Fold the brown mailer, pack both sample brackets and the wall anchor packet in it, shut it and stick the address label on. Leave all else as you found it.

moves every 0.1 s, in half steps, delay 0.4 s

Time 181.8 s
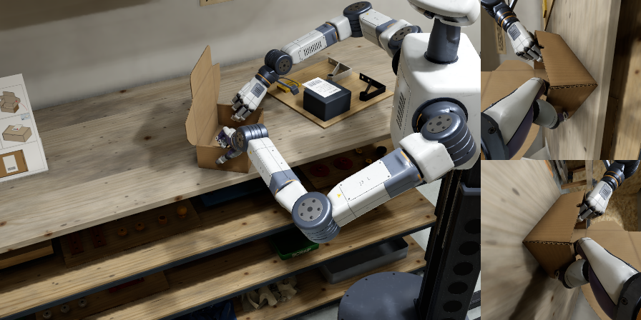C537 R492771658437576517474500403003t514537623i521555624m507555623r489544556l478540555e596713711 L480771603436576512482500402010t514467624i523442624m506442623r489457555l478458551e539740501

R502516503
R502514503
R502512503
R502510503
R502508503 Lr500500501
Lt500497500
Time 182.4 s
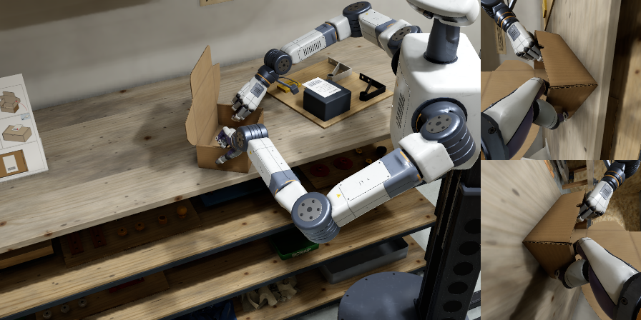C537 R492771658438576518474501403003t514537623i520555624m508555623r489544556l478542552e596713711 L480771603436576512482500402010t514467624i523442624m506442623r489457555l478458551e539740501

hold
hold
hold
R499514503t505531485i500485494m498490495
R499520503t504525489i501488495m498492496r500500499
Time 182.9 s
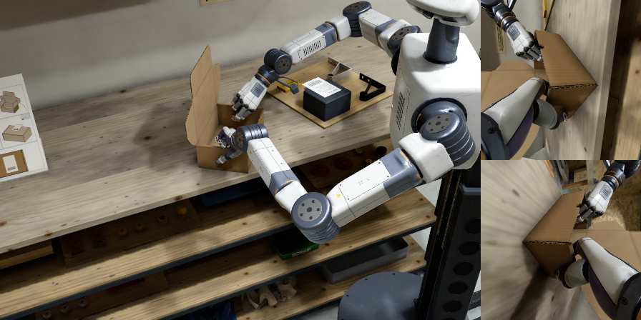C537 R492771658438576517474501403003t514537623i520555624m508555623r489544556l478542551e596713711 L480771603436576512482501402010t514467624i523442624m506442623r489456555l478458551e539740501

R502526503t504522491i501490496m498494497
R502530503t503519493i499492497m498496498
R502530503t503517494i499493498m499497499
Rt503516495i499494498
Rt503515495m500498499
Rt503514495i499495498
Rt503513495 Lt500498499
